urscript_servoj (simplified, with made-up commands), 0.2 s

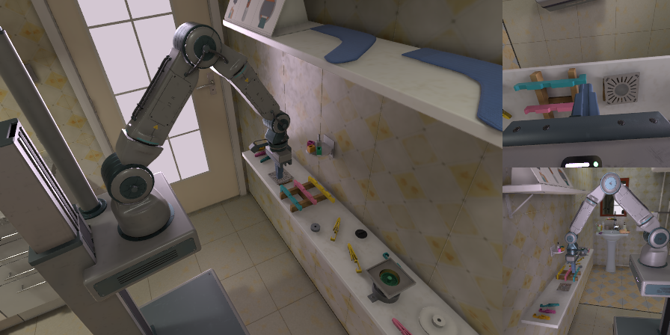R joints -3 38 -2 110 3 32 5, 538 10 88, -1 0 -100, 11 99 0, 0. Torso joints 491. Base. Camera 73 -727 768, 35 73 -59, 86 -50 -10
servoj([-0.0491, 0.6708, -0.0363, 1.9266, 0.0477, 0.5507, 0.0920])
rq_move(255)
set_torso([0.491])
set_base([0.000, 0.000, 0.0000])

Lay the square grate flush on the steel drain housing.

servoj([-0.1378, 0.7396, -0.0390, 1.8117, 0.0559, 0.5947, 0.1743])
